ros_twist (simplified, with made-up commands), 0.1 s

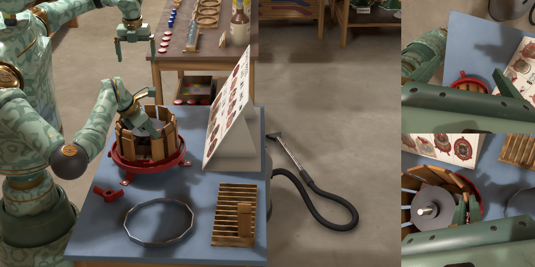R 476 -135 970, 50 20 -85, 38 -92 1, 8. L 407 243 1056, 0 0 -100, 99 -11 0, 110. Base. Camera 602 -1648 1915, 1 85 -53, 100 -4 -4

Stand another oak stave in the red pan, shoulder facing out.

right_twist: {linear: {x: 0.003, y: 0.000, z: 0.004}, angular: {x: -0.02, y: -0.03, z: -0.01}}
right_gripper: {position: 0.024}
left_twist: {linear: {x: 0.000, y: 0.000, z: 0.000}, angular: {x: 0.00, y: 0.00, z: 0.00}}
left_gripper: {position: 0.110}
cmd_vel: {linear: {x: 0.000, y: 0.000}, angular: {z: 0.00}}
